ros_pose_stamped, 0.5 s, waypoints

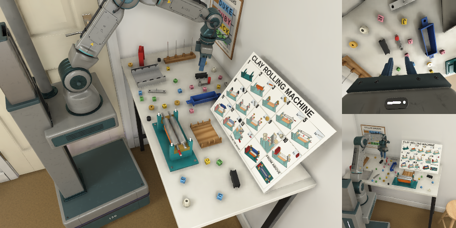R 598 -120 106, -13 2 -99, -49 -87 5, 32. Camera 25 -932 796, 32 62 -72, 89 -46 0
pose: {position: {x: 0.5980, y: -0.1203, z: 0.1056}, orientation: {x: 0.965, y: -0.254, z: -0.065, w: 0.009}}
gripper: {position: 0.0322}

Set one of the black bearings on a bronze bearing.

pose: {position: {x: 0.6323, y: -0.0827, z: 0.0594}, orientation: {x: 0.990, y: -0.144, z: 0.000, w: 0.002}}
